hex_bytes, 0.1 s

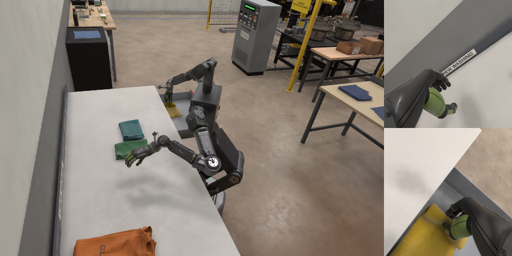R -133 1273 2165, 14 90 -41, -31 43 85, 7, tips 15 38 123, 22 59 125, 4 61 125, -13 55 122, -27 56 109. L -254 1041 1084, -40 91 -15, 84 42 33, 43, tips 15 -18 124, 21 -76 125, 4 -76 125, -12 -76 121, -28 -79 109. Base. Camera 2001, 5 58 81, 100 -8 0

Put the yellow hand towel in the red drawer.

801822837800800800FF98008008008008008008008008008008008008008008008008008008008008008BA800800800800800800800800800800800800800800800800800800
